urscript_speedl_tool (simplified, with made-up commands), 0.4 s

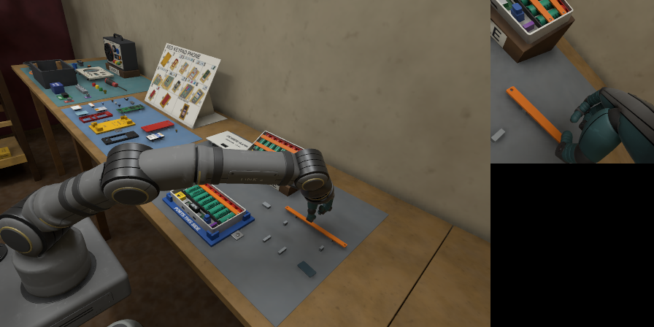R 202 470 537, -1 100 0, 73 0 68, 8, tips 14 25 91, 15 54 92, 5 36 62. Base. Camera 508, 3 52 86, 100 -6 0

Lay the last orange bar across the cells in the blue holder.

speedl(in_tool([0.001, -0.001, 0.027, 0.00, 0.00, 0.00]), a=5)
rq_move(217)
set_thumb([0.000, -0.007, 0.000])
set_index([0.000, 0.008, 0.000])
set_middle([0.000, 0.000, 0.000])
set_base([0.000, 0.000, 0.000])
